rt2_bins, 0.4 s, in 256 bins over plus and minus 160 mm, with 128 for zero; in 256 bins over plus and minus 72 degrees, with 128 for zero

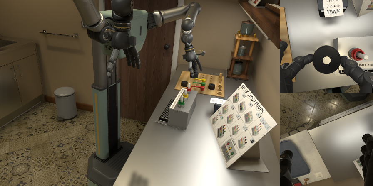R 449 -500 1320, 0 0 -100, 0 100 0, 126, tips 0 -75 145, 23 74 147, 0 74 147, -23 74 147. L 468 234 1091, 34 4 -94, 10 -100 -1, 46, tips 0 33 145, 23 -78 145, 0 -30 146, -23 -78 145. Base. Camera 974 -1141 1626, -51 74 -44, 82 58 3

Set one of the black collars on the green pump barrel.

0 128 128 128 128 128 128 0 128 128 128 128 128 128 128 128 128 128 128 128 125 56 145 128 129 109 191 128 128 128 128 128 128 128 128 128 128 128 128 128 128 128
